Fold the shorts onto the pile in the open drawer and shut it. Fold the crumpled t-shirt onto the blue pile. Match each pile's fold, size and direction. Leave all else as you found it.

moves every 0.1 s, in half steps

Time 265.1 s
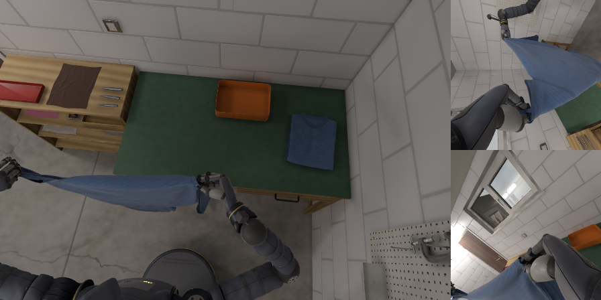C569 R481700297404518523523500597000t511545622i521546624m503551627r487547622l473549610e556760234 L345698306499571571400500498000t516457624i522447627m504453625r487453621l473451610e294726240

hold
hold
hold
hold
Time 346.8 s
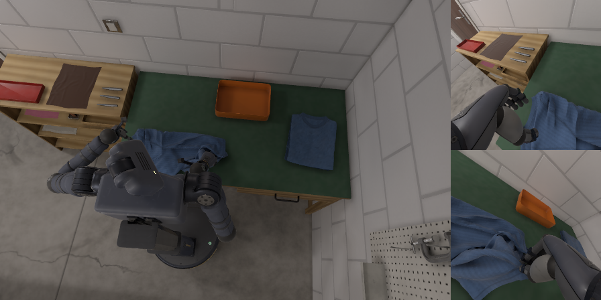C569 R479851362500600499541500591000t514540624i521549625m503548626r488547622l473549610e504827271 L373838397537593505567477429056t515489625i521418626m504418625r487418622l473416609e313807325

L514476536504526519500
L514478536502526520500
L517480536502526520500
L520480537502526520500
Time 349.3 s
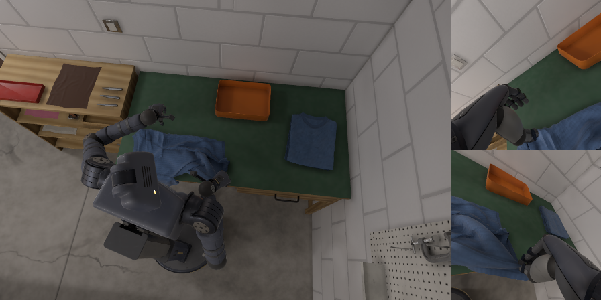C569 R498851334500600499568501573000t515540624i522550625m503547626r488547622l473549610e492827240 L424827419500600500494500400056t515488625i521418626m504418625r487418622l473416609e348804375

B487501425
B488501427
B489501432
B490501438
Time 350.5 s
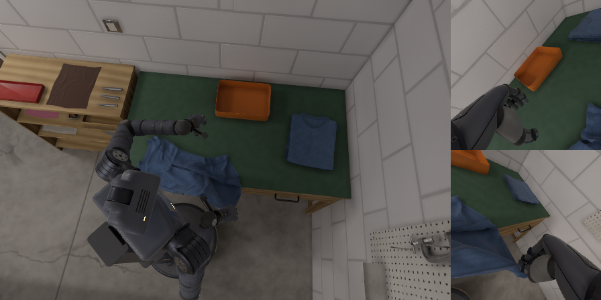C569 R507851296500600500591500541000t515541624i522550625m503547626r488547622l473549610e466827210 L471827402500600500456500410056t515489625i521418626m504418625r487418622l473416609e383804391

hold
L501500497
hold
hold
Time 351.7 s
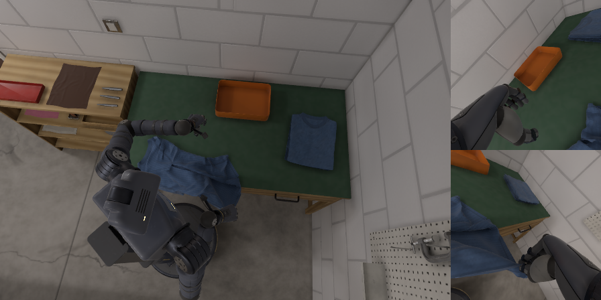C569 R507851296500600500591500541000t515541624i522550625m503547626r488547622l473549610e466827210 L471827402500600500456500410056t515488625i521418626m504418625r487418622l473416609e383804390

hold
hold
hold
hold
hold
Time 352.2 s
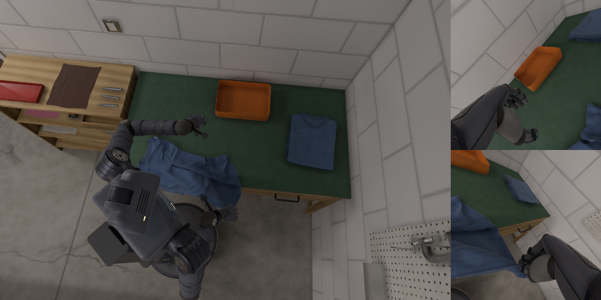C569 R507851296500600500591500541000t515541624i522550625m503547626r488547622l473549610e466827210 L471827402500600500456500410056t515489625i521418626m504418625r487418622l473416609e383804391

L507504496500496500500
L515510491500492500500
L524516486500488500500
L529522482500484500500
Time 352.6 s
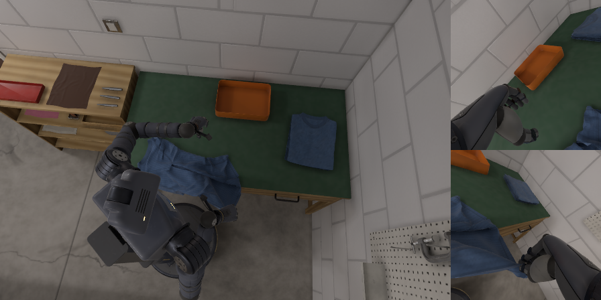C569 R507851296500600500591500541000t515541624i522550625m503547626r488547622l473549610e466827210 L474830400500600500463500407056t515488625i521418626m504418625r487418622l473416609e388807389

L536528478500478500500
L539534476500476500500
L538538477500476500500
L536538478500476500500
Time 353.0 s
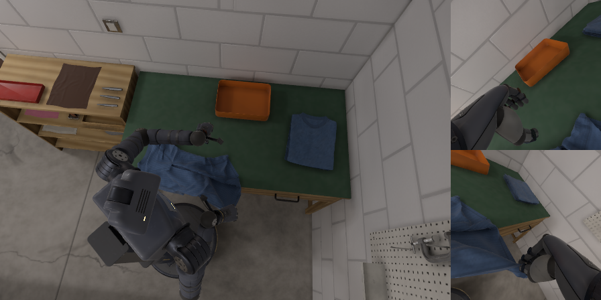C569 R507851296500600500591500541000t515541624i522550625m503547626r488547622l473549610e466827210 L483838395500600500481500402056t515488625i521418626m504418625r487418622l473416609e400813384

L536540478500476500500
L533540478500476500500
L532542479500476500500
L530544480500474500500
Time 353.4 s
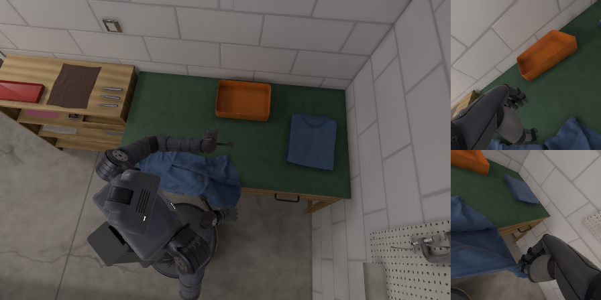C569 R507851296500600500591500541000t515541624i522550625m503547626r488547622l473549610e466827210 L490847390500600499499499400056t515488625i521418626m504418625r487418622l473416609e411818376

L528546481502474499500e543510470
L526546482502476499500
L526546485500476500500
L526548482500476500500
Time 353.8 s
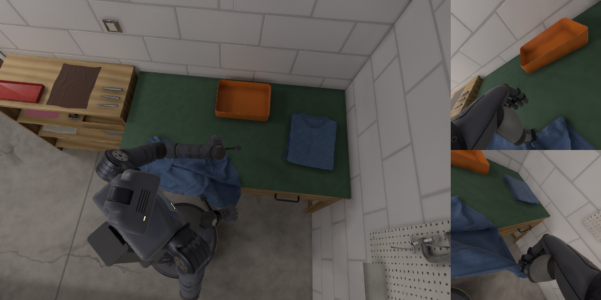C569 R507851296500600500591500541000t515541624i522550625m503547626r488547622l473549610e466827210 L496858387500600500519500402056t515488625i521418626m504418625r487418622l473416609e420820369

L525548483500476500500
L523548484500480500500
L520552486500488500500
L518554487
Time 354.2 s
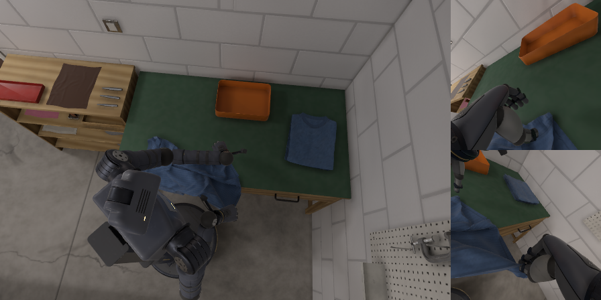C569 R507851296500600500591500541000t515541624i522550625m503547626r488547622l473549610e466827210 L501869383500600500531500405056t515488625i521418626m504418625r487418622l473416609e427821361

L514550489
L511542491
L509532492
L506522494
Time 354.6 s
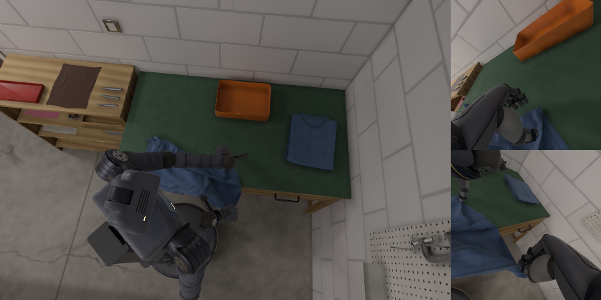C569 R507851296500600500591500541000t515541624i522550625m503547626r488547622l473549610e466827210 L503877381500600500531500405056t515488625i521418626m504418625r487418622l473416609e430821357

hold
L500502500
hold
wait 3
L500504500
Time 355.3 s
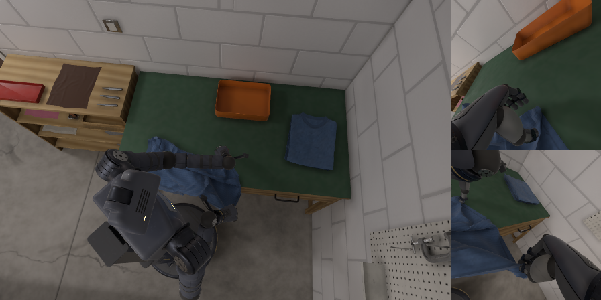C569 R507851296500600500591500541000t515541624i522550625m503547626r488547622l473549610e466827210 L504879381500600500531500405056t515488625i521418626m504418625r487418622l473416609e431821356

L500510500
L502516499
L502518499
L500520500
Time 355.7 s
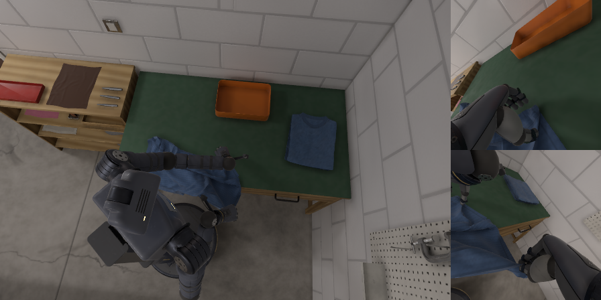C569 R507851296500600500591500541000t515541624i522550625m503547626r488547622l473549610e466827210 L504881381500600500531500405056t515488625i521418626m504418625r487418622l473416609e432821355

L502520499
L502516499
L502510499
L500506500
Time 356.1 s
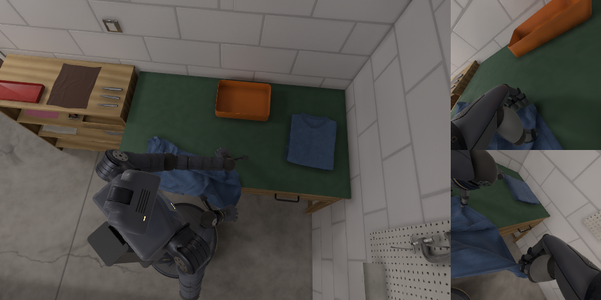C569 R507851296500600500591500541000t515541624i522550626m503547626r488547622l473549610e466827210 L504885381500600500531500405056t515488625i521418626m504418625r487418622l473416609e432821354

hold
hold
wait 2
L500502500
L500504500
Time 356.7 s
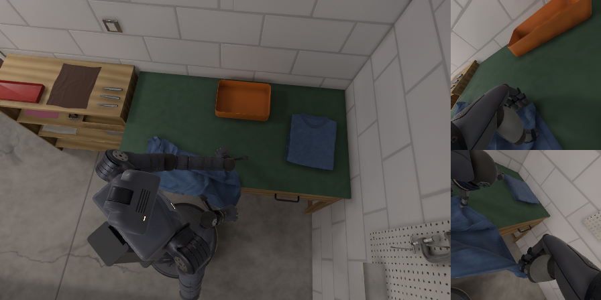C569 R507851296500600500591500541000t515541624i522550626m503547626r488547622l473549610e466827210 L504886381500600500531500405056t515488625i521418626m504418625r487418622l473416609e432821354

hold
L500502500
hold
L500504500
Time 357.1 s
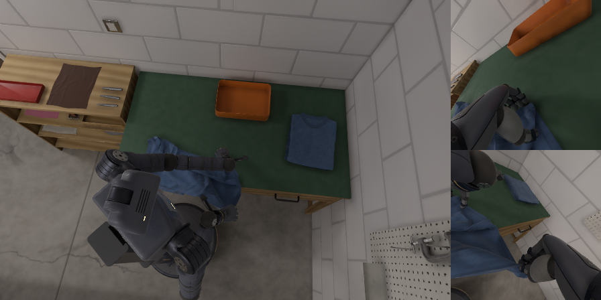C569 R507851296500600500591500541000t515541624i522550626m503547626r488547622l473549610e466827210 L504886381500600500531500405056t515489625i521418626m504418625r487418622l473416609e433821354

hold
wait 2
Lt500495500i500505500m500505501r500505500l500505500
hold
Li500505500m500505500r500505500
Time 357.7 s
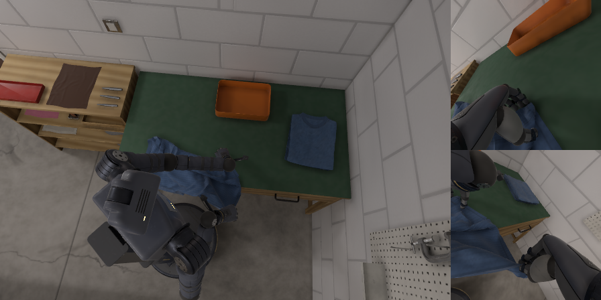C569 R507851296500600500591500541000t515541624i522550626m503547626r488547622l473549610e466827210 L504887381500600500530500405051t514488625i521421626m504421626r487421622l473420609e433821354

L498504501i500506500m500506500r500505500l500504500
Lt501495500m500506500r500505500l500505500
Lt501500500i500506500m500505500r500505500
Li500506500m500506500r500506500l500505500
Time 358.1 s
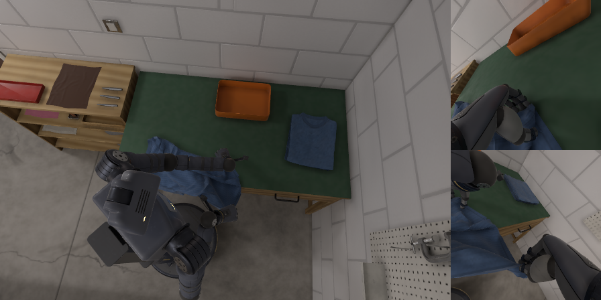C569 R507851296500600500591500541000t515541624i522550626m503547626r488547622l473549610e466827210 L504887381500600500530499405045t514487625i521427626m504427626r488426622l472424609e433821354

L498506501i500506500m500506500r500506500l500505500
Li500506500m500506500r500506500l500505500
Li500506500m500506500r500506500l500505500
L498504501i500506500m500506500r500506500l500505500
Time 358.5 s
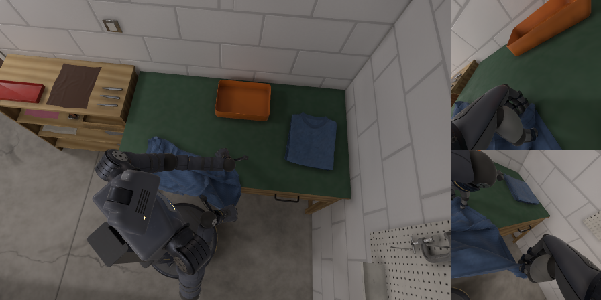C569 R507851296500600500591500541000t515541624i522550626m503547626r488547622l473549610e466827210 L504887381501600499530499405039t514488625i521434626m504434626r488433622l472430609e433821354

Li500506500m500506500r500506500l500505500
Li500506500m500506500r500506500l500505500
Li500506500m500506500r500506500l500505500
Li500507500m500506500r500506500l500505500
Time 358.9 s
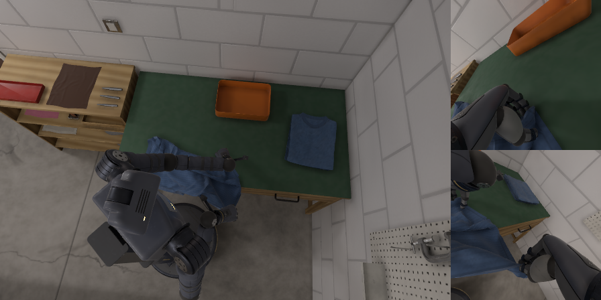C569 R507851296500600500591500541000t515541624i522550626m503547626r488547622l473549610e466827210 L504887381500600499530499405031t515488625i521442626m504442626r487442622l472437609e433821354

Li500507500m500506500r500506500l500505500
Li500507499m500506499r500506500l500506500
L500506500i500508498m500506499r500506499l500506500
Lm500506500r500506499l500506500
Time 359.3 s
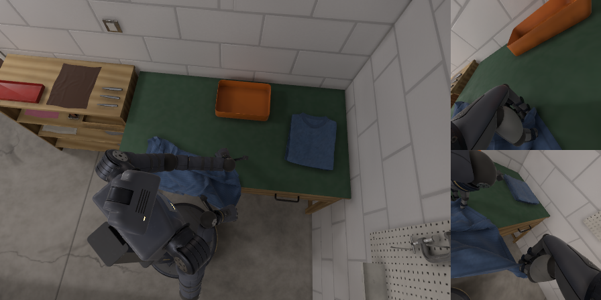C569 R507851296500600500591500541000t515541624i522550626m503547626r488547622l473549610e466827210 L504887381500600500531499405024t514488625i521449626m504448625r487448622l472443609e433821354

L497504499t501483498i500505498m500502499l500507500
Lt503465492i498513494m501506496
Lt505450482i497520488m501510493
Lt505455480i497519489m501511494
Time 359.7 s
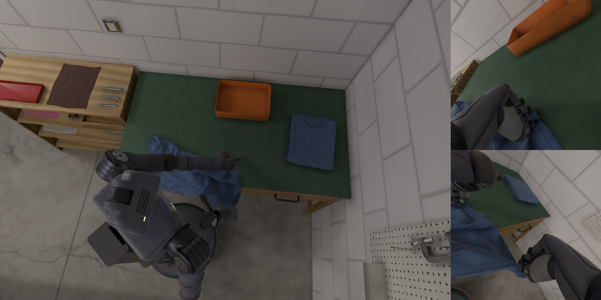C569 R507851296500600500591500541000t515541624i522550626m503547626r488547622l473549610e466827210 L504887381500600499530499405001t515472623i522458623m505454623r487453621l472451609e433822354

L499504503t505459481m501512495
hold
Lt505459479i497520488
Lt505458479
hold
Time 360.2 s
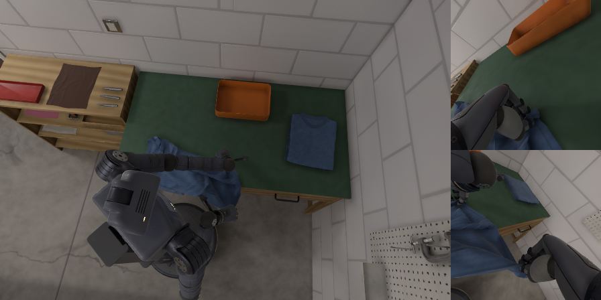C569 R507851296500600500591500541000t515541624i522550626m503547626r488547622l473549610e466827210 L504887381500600500530500405000t515469623i521456624m503455624r487453621l472451609e433821354

hold
Lt505458478
hold
hold
hold
hold
L498504501
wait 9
L499498503
L498492504e498496513
L500482504e499492522
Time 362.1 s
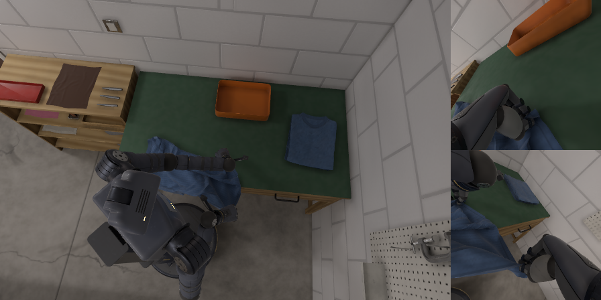C569 R507851296500600500591500541000t515541624i522550626m503547626r488547622l473549610e466827210 L504886381500600500531500405000t515469623i521455624m503455625r487453621l472451609e432821355

L503474505e500492519
L503466505e499494514
L501464506
L501462506
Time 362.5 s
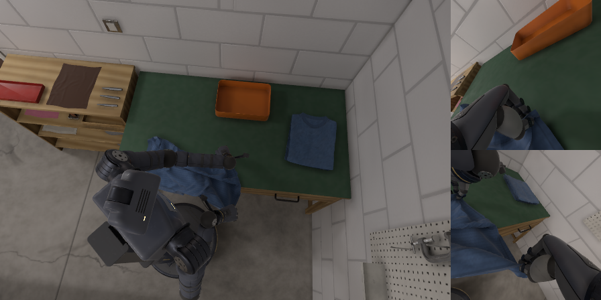C569 R507851296500600500591500541000t515541624i522550626m503547626r488547622l473549610e466827210 L505879382500600500530500405000t516468623i521455624m503455625r487453621l472451609e432820358

L501460506500498500500
L501460506
L501464506
L501468506
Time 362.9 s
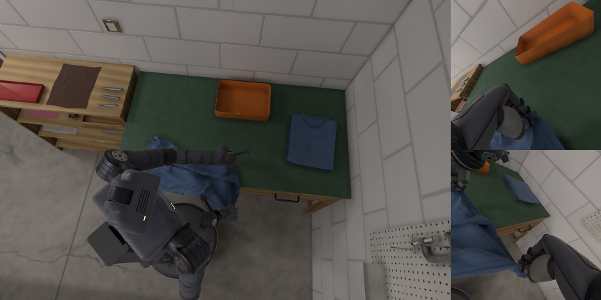C569 R507851296500600500591500541000t515541624i522550626m503547626r488547622l473549610e466827210 L505871384500600500531500405000t516468623i521455624m503455625r487453621l472451609e432819360

L501470506
L502478503
L501486502
L500492500
